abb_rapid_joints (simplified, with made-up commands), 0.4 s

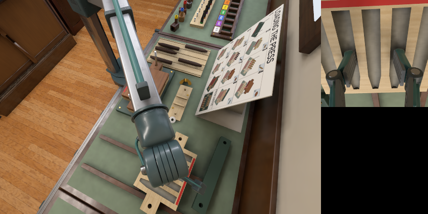R joints 36 88 279 290 0 -88 -45, 881 -605 65, 0 0 -100, 15 -99 0, 54. Torso joints 641. Base. Camera 902 -627 580, -30 34 -89, 81 59 -4
MoveAbsJ [36.1,87.9,278.9,290.2,0.1,-87.9,-44.9], v10, fine, tool0;
g_MoveTo 53.6;
Set_torso [640.8];
Set_base [0.0,0.0,0.0];

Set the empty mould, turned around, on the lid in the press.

MoveAbsJ [36.1,87.7,279.0,290.3,0.1,-87.8,-45.3], v10, fine, tool0;
g_MoveTo 9.3;
Set_base [-0.1,0.2,0.0];
